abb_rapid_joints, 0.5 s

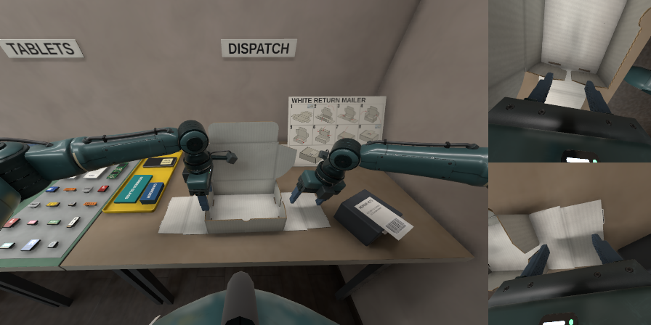R joints 98 55 -110 110 89 -63 54, 454 -210 865, 14 17 -97, 3 -98 -17, 82. L joints 88 33 -90 103 88 -88 -19, 442 105 901, 1 -1 -100, -100 -2 -1, 62. Torso joints 347. Base. Head -1 38. Camera 113 -2 1288, 79 -1 -61, -2 -100 0
T_ROB_R: MoveAbsJ [97.6,54.8,-110.0,110.2,88.7,-62.8,53.7], vmax, fine, tool0;
T_ROB_R: g_MoveTo 82.2;
T_ROB_L: MoveAbsJ [87.8,33.4,-90.0,103.3,87.8,-88.5,-18.9], vmax, fine, tool0;
T_ROB_L: g_MoveTo 61.9;
Set_torso [347.5];
Set_base [0.0,0.0,0.0];
Set_head [-1.0,38.0];

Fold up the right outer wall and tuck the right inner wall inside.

T_ROB_R: MoveAbsJ [100.1,53.4,-113.0,110.9,85.5,-66.7,56.7], vmax, fine, tool0;
T_ROB_R: g_MoveTo 110.0;
T_ROB_L: MoveAbsJ [86.4,33.3,-91.1,102.6,86.7,-87.4,-19.3], vmax, fine, tool0;
T_ROB_L: g_MoveTo 63.9;
